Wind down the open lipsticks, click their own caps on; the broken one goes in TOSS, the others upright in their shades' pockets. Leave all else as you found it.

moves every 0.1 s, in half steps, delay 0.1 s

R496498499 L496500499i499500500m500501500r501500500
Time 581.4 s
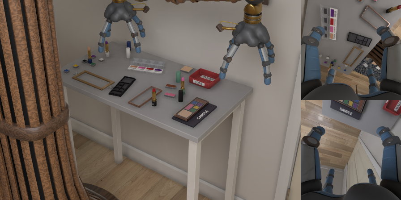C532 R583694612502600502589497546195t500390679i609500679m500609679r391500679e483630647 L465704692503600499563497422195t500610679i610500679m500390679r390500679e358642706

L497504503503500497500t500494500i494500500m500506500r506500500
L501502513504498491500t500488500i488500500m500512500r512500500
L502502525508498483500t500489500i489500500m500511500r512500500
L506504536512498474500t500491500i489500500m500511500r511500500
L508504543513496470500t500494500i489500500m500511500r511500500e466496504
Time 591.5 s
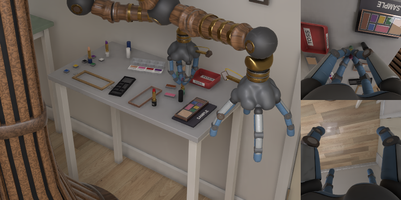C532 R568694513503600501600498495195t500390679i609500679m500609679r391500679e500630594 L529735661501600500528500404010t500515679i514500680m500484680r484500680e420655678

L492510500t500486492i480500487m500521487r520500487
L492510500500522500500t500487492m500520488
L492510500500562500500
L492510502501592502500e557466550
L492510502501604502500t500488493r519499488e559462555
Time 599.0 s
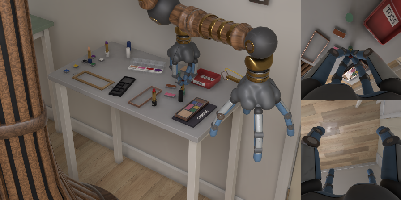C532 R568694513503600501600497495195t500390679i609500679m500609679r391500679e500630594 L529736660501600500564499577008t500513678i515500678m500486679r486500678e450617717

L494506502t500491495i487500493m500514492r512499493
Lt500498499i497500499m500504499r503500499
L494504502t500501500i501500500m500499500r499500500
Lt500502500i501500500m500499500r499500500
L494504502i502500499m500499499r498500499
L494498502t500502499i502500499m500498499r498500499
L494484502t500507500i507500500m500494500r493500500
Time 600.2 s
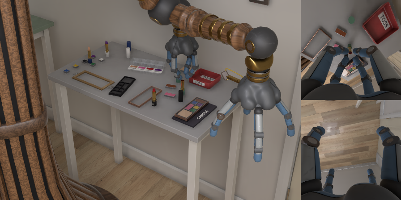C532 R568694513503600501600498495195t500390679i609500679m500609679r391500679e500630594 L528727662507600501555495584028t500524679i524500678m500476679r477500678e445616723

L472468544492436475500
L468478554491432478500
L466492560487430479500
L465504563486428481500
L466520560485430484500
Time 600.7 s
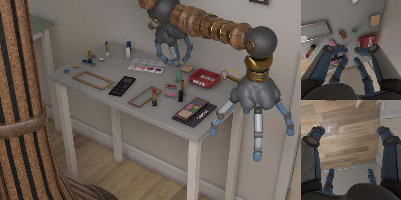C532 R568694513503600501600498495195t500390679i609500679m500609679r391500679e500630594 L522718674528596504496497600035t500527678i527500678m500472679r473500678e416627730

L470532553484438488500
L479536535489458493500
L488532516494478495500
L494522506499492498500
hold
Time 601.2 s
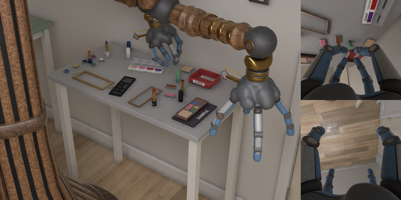C532 R567694513503600501600497495195t500390679i609500679m500609679r391500679e500630594 L517725686535593507451511587035t500527678i527500678m500472679r473500678e395638723

hold
hold
hold
hold
L504508501t500499500i498500500m500503499r501500500
L513518502501500498500t500496498i494500497m500508496r506500497
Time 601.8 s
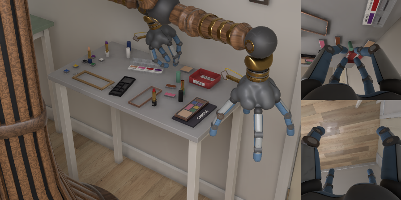C532 R568694513503600501600497495195t500390679i609500679m500609679r391500679e500630594 L517726686535593508451511586035t500527678i527500678m500472679r473500678e395639723

L524536503501498496500t500499500i499500500m500503499r501500500
L528550504502498493500t500501501i501500501m500498501r499500501
L520556502i503500502
L507554502503502495500t500499500i500500501m500500501r500500501
L498540501t500495500i496500500m500504500r504500500
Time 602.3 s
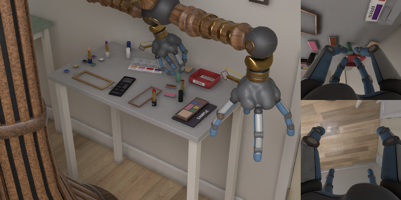C532 R568694513503600501600497495195t500390679i609500679m500609679r391500679e500630594 L524737687538592509450512586033t500527679i526500679m500474678r474500679e399642718

L496526499i495500500m500504500
Lt500495500i495500500m500504500r505500500
L494504500500500500500t500495500i495500500m500504500r505500500
Lt500495500i495500500m500505500r505500500
Lt500495500i494500500m500505500r505500500
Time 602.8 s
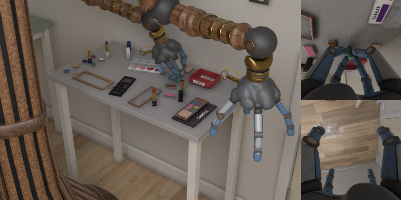C532 R568694513503600501600497495195t500390679i609500679m500609679r391500679e500630594 L524742687539591509451512586019t500519679i520500679m500480679r479500679e399643715

Lt500499500i498500499m500501500r502500499
Lt500489493i482500489m500516490r518500489
L496500501t500478485i467500476m500532477r534500476
L496488501t500470479i458500466m500541467r542500467
L494472495500498500500t500471479m500539469r540499469
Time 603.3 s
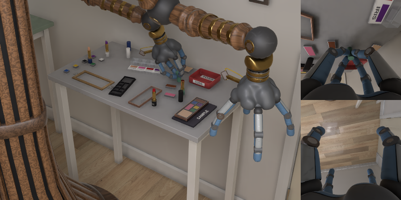C532 R568694513503600501600498495195t500390679i609500679m500609679r391500679e500630594 L524741687539592509451512586013t500516678i517500678m500483677r483501677e399643716

L493452477494492495500i460501468r538499470e523496501
L488438453491484492500t500472480r538499471
L482438428490478486500
L482448412490474480500
L485466415495476476500
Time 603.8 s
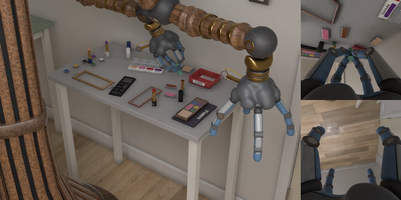C532 R568694514503600501600497495195t500390679i609500679m500609679r391500679e500630594 L522726675545589508441523578013t500516678i517500678m500483677r484500677e394646713

L488482426497482478500
L495496449499490484500
L501506470500496492500
L502508487501498496500
hold
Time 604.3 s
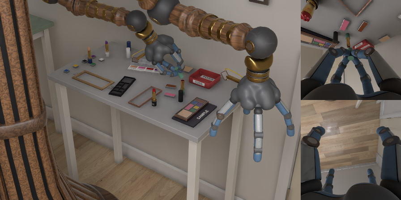C532 R568694513503600501600498495195t500390679i609500679m500609679r391500679e500630594 L522723660556582512436534569013t500516677i517500678m500483677r484500677e388652702

L496500499500500500500
hold
hold
L498500501
hold
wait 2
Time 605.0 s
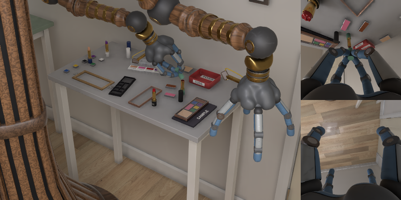C532 R568694513503600501600497495195t500390679i609500679m500609679r391500679e500630594 L522723660557582512436534569013t500516678i517500678m500483677r484500677e388652702

hold
L498500501
L498498501
hold
L498500501m500539469r537500472
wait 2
L496502501498502501500
L494506502495502506500
L493510504494504508500
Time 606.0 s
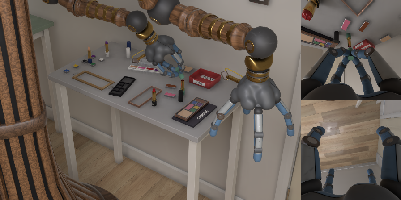C532 R568694513503600501600497495195t500390679i609500679m500609679r391500679e500630594 L522723660556582511437534569013t500516678i517500678m500483677r484500677e388652702

L494510502494504506500
L499510502497502503500
L500508500
L500506500
L502502501500500500500
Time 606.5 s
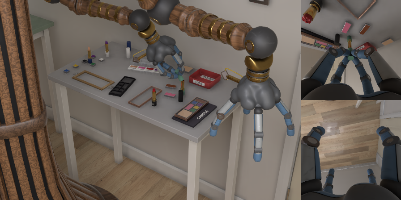C532 R568694513503600501600497495195t500390679i609500679m500609679r391500679e500630594 L522726660553585507436534569013t500516678i517500678m500483677r484500677e389652703

L504500501
L507500502501500504500
L507498502500500515500
L509498502499500525500
L509498502501500531500t501472479i460502468r537499473
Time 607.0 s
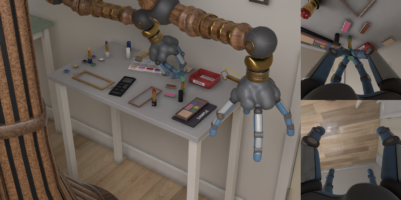C532 R568694513503600501600497495195t500390679i609500679m500609679r391500679e500630594 L524726661548587507434531569013t500516678i517500678m500483677r484500677e393652701

L508500500501500531500e594504457
L504504501499500530500e590500458
L501508498500500527500
L502508499501500523500
L503506503501500516500
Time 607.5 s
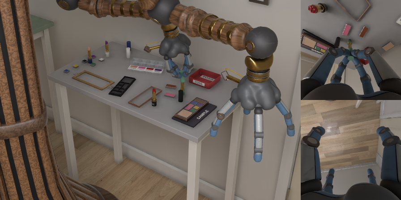C532 R568694513503600501600497495195t500390679i609500679m500609679r391500679e500630594 L527726660521598506429511569013t500516677i517500678m501483677r484500677e409654691

L499504504500500508500
hold
hold
hold
hold
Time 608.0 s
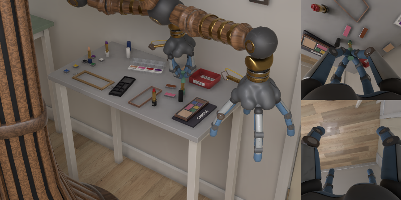C532 R568694513503600501600497495195t500390679i609500679m500609679r391500679e500630594 L528727660513599506428506569013t500516677i517500678m501483677r484500677e416652692

hold
L491506505
hold
L490506503
Lt501472480m500540468r536500474
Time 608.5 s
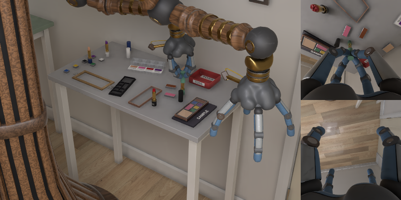C532 R568694513503600501600498495195t500390679i609500679m500609679r391500679e500630594 L528727660514599506428506569013t500516677i517500678m501483677r484500677e416652692

hold
hold
L492508502499502504500
L492516502500502508500
L492524502500500506500
L492528502
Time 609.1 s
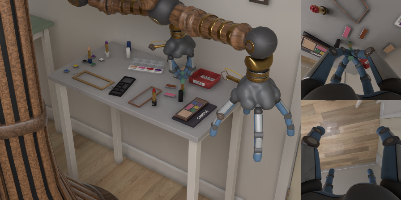C532 R568694513503600501600497495195t500390679i609500679m500609679r391500679e500630594 L528729660511599505428504569013t500516677i517500678m500483677r484500677e418651693

L492528502
L490526503
L490522503
L490520503
L492516502
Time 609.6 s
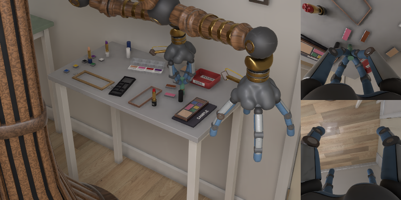C532 R568694513503600501600497495195t500390679i609500679m500609679r391500679e500630594 L528735660510599505427503569013t500516677i517500678m500483677r484500677e419651691

L490518503
L490518503
hold
hold
L490498503
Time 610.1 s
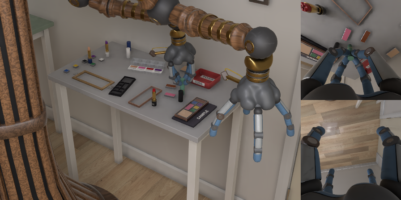C532 R568694513503600501600497495195t500390679i609500679m500609679r391500679e500630594 L528736661510599505427504569013t500516677i516500677m500483677r484500677e419651691

L487480506
L475464522501496496500
L462458539502490491500
L453472544501488489500t501472479e463512496
L455486543501486489500e464510490
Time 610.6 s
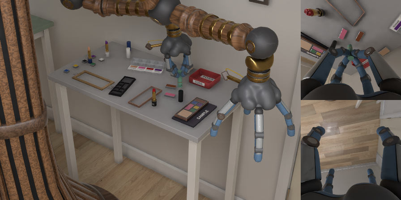C532 R568694513502600501600498495195t500390679i609500679m500609679r391500679e500630594 L524727666514599506424507565013t500516677i517500677m500483677r484500677e411654691

L456492541503484489500e474500510
L460492541503484489500e485488540
L462492547501482489500e490482557
L463490549499482490500e493480559
L461490551499480490500e493476559
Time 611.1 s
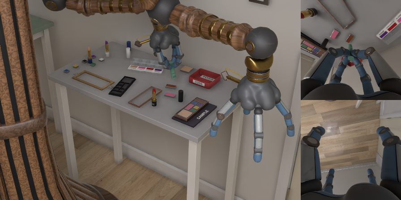C532 R568694513502600501600498495195t500390679i609500679m500609679r391500679e500630594 L516723677525596509416517552013t500516677i517500677m500483677r484500677e393656692

L454488562499474490500e486472563
L445488573498470492500t501471479r535499475e476478545
L441488581496466495500
L441490583499464498500
L443494580501466504500
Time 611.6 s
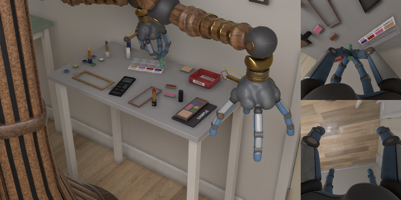C532 R568694514503600501600498495195t500390679i609500679m500609679r391500679e500630594 L502720695529595514407524527013t500516677i517500677m500483677r484500677e377649707

L446498577505466509500
L451502571508466512500
L453506566510468514500
L456514561510474514500
L461522551509482510500
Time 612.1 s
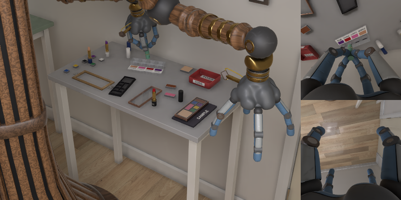C532 R568694513503600501600497495195t500390679i609500679m500609679r391500679e500630594 L487721717512595527401514496013t500516677i517500677m500483677r484500677e369649706

L474524533506490506500e540512488
L488520514t501471479m500540467r535500475
L495512506t501471479
Lt501471479
L498502501t501471479
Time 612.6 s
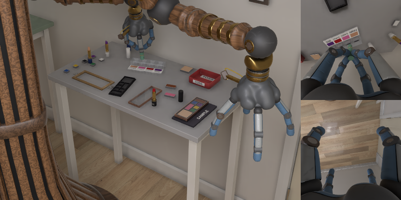C532 R568694513503600501600497495195t500390679i609500679m500609679r391500679e500630594 L484726722508595530401511492013t500516677i516500677m500483677r484500677e369649705

Lt501471479
Lt501471479
Lt501471479
Lt501471479
Lt501471479
Lt501471479
Lt501471479
Lt501471479
L498496501t501471479
Lt501471479
Lt501471479
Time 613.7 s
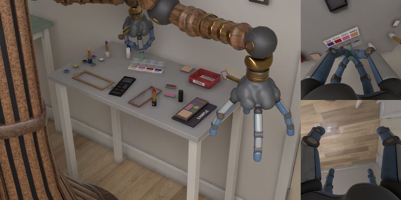C532 R568694513503600501600497495195t500390679i609500679m500609679r391500679e500630594 L484726721508595530401511492013t500516677i516500677m500483677r484500677e369649705

L499500502t501471479
Lt501471479
L498502501t501471479
L501504502502500499500t501471479
L503506503t501471479r535499476
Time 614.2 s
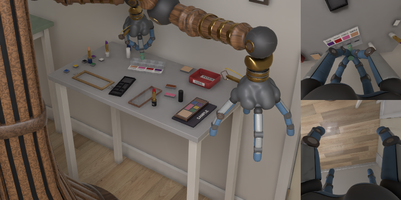C532 R568694513503600501600497495195t500390679i609500679m500609679r391500679e500630594 L484726722508595530401511492013t500516677i516500677m500483677r484500677e369649705

L504508505502500499500t501471479
L504508505t501471479
L501508504502500499500t501471478
L499508502t501471479r535500475
L499508502500500500500t501471479
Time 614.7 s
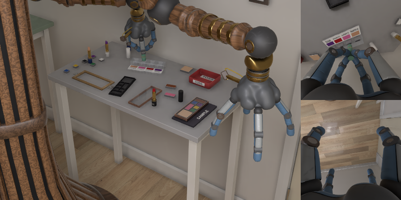C532 R568694513503600501600497495195t500390679i609500679m500609679r391500679e500630594 L486728723508595531401511492013t500516677i516500677m500483677r483500677e371650705

L497508505496500501500t502471479
L498508507492500502500t502471479
L499508511490500503500t502471479
L499508511489500503500t502471479
L498508509489500503500t502471479i460502469
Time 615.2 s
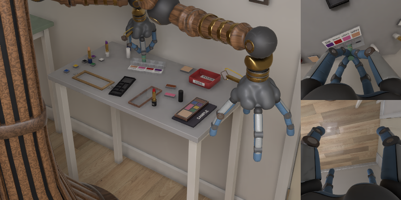C532 R568694513503600501600497495195t500390679i609500679m500609679r391500679e500630594 L486731724505597523401507491013t500516677i516500677m500483677r483500677e374650704

L497508509489500503500t502471479
L497508509488500502500t502471479
L496508507490500501500t502471479
L495508506494500502500t502471478
L495510504496500501500t502471478
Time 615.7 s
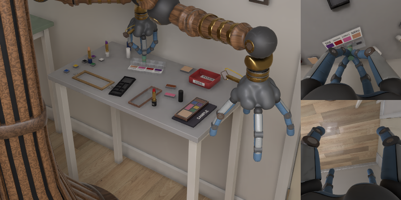C532 R568694514503600501600497495195t500390679i609500679m500609679r391500679e500630594 L487733726503599513401504490013t500516677i516500677m500483677r483500677e376651704

L495506504498500501500t502471479
Lt502471479
Lt502471479
Lt502471478
Lt502471478
Lt502471478
L492504500t502471479
Lt502471479
Lt502471479
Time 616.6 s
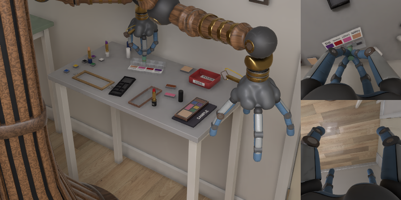C532 R568694513503600501600497495195t500390679i609500679m500609679r391500679e500630594 L487734726502599512401503490013t500516677i516500677m500483677r483500677e377651704

Lt502471478
Lt502471479
Lt502472480i462502471m500539469r533499477
Lt501486491i480501488m500521487r517500490
L492502500t500501500i499500500m500501500r501500500
Li501500500m500499500r499500500
L492502500t500501500i501500500m500498500r499500500
L494500500t500501499i501500499m500498499r499500499
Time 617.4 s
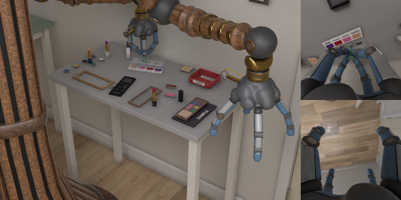C532 R568694513503600501600497495195t500390679i609500679m500609679r391500679e500630594 L487734726502599512401503490017t500518678i519500678m500481678r481501678e377651704

Lt500502499i502500499m500498499r498500499
L494498500
hold
L494490500t500501501i502500501m500499501r498500501
L494476500t500503501i503500501m500498501r497500501
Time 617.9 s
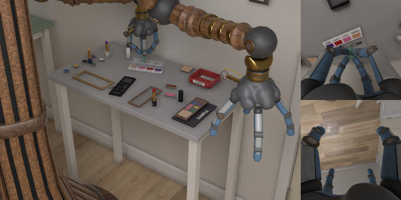C532 R568694514503600501600497495195t500390679i609500679m500609679r391500679e500630594 L487733726502599512401503490021t500520677i521500677m500479677r479501677e377651704

L499458490500494494500t500507501i506500501m500494501r493500501
L510442476500484485500t500506501i506500501m500494501
L519440461499470477500
L525444453497458470500e520522454
L532444446494450466500t500501500e524524449
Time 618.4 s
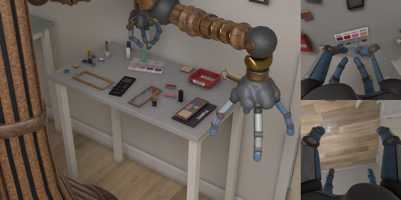C532 R568694514503600501600497495195t500390679i609500679m500609679r391500679e500630594 L492719719514598512405517474034t500527679i527500679m500473678r473501678e374653699

L540442440490444467500e535518464
L548442431484438469500e553518469
L556438424479434471500e573528438
L560440421476434476500e589530429
L555446421473436481500e596522444
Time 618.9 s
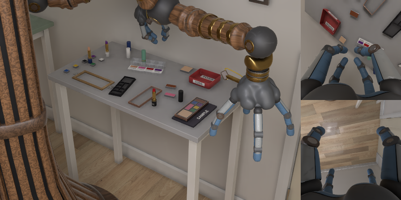C532 R568694514503600501600497495195t500390679i609500679m500609679r391500679e500630594 L506703700534593512443530424036t500528679i528500679m500473679r472501678e373657689

L548460423474446485500e591518447
L533476438481466491500e577518437
L518488449488482493500
L511494455490488495500e557514433
L509496462493488496500e555508460
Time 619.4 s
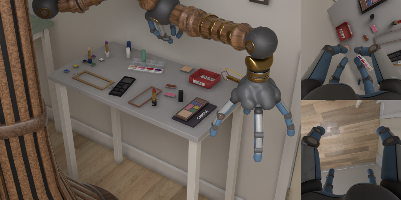C532 R568694513503600501600497495195t500390679i609500679m500609679r391500679e500630594 L518695683538592508477517404036t500528679i528500679m500473679r472501678e385660680

L507502467493488498500e552500491
L503510474495492497500e543498504
L498516480497496497500e536496508
L492514494499498498500e531496512
Le531494512
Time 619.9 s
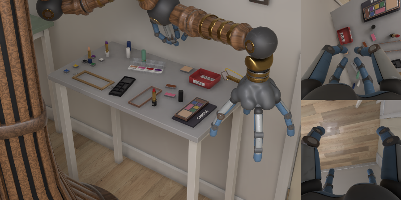C532 R568694513503600501600498495195t500390679i609500679m500609679r391500679e500630594 L522696678538592506487512402036t500528679i528500679m500473679r472501678e390661677

hold
hold
hold
hold
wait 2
L482508495
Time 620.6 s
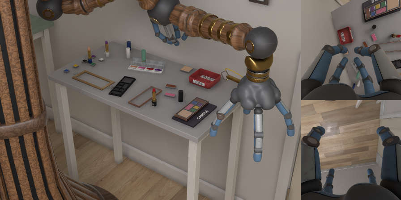C532 R568694513503600501600498495195t500390679i609500679m500609679r391500679e500630594 L522696678539592506487512402036t500528679i528500679m500472679r472501678e390661678

hold
hold
hold
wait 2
L487506491500502500500
L489504491
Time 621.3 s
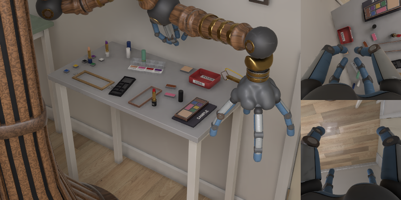C532 R568694513503600501600498495195t500390679i609500679m500609679r391500679e500630594 L522696679539592506487512402036t500528679i528500679m500472679r472501678e389660678

L491502492499500498500e534494515
L493500490498498499500e535492531
L491502478497500497500e530498503
L495500485497498497500e532494517
L492502488497496497500e532490530
